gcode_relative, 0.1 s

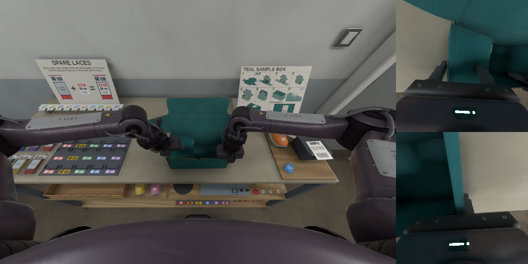R 411 -136 894, -1 0 -100, 2 -100 0, 9. L 445 111 955, 32 -21 -92, 1 -97 22, 72. Base. Head 0 52. Camera 129 1 1494, 61 0 -79, 0 -100 0

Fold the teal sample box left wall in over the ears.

T1 G91 G1 X0.2 Y-0.4 Z-0.2 A0.0 B0.0 C0.0 S4.6
T2 G91 G1 X1.0 Y-0.1 Z-3.7 A2.2 B0.2 C0.0 S68.3
